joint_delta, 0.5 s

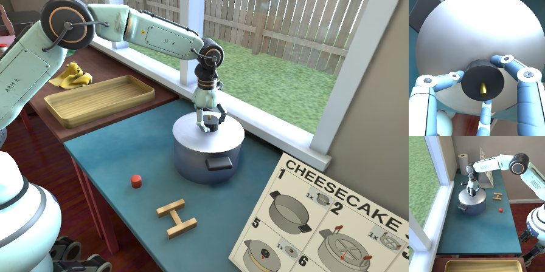R joints 42 36 69 7 68 80, 446 -401 180, 3 -1 -100, -56 -83 -1, 60, tips 0 -32 143, 51 3 143, -8 30 140. Torso joints 274. Base. Camera -197 -688 646, 74 33 -59, 45 -89 6

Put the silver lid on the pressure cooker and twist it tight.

R498507479488533527506t500495500i503502500m496502500 B500500500
